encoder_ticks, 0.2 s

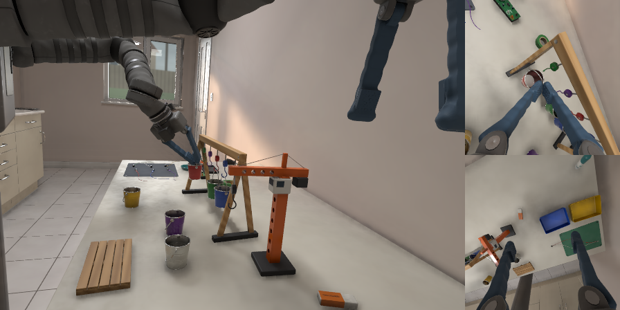R joints 99 10 75 73 36 133 78, 451 -652 1120, 0 0 -100, -52 -85 0, 124. L joints 102 8 -117 110 -155 88 -49, 554 -36 938, 66 -1 -75, 49 -75 44, 0. Camera 151 -777 1114, 59 79 -18, 81 -58 8
3176,2164,2904,2873,2461,3559,2938,124,3212,2135,713,3299,280,3051,1485,0

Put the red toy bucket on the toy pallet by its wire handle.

3176,2164,2904,2874,2461,3559,2938,124,3234,2125,719,3382,274,3048,1476,0
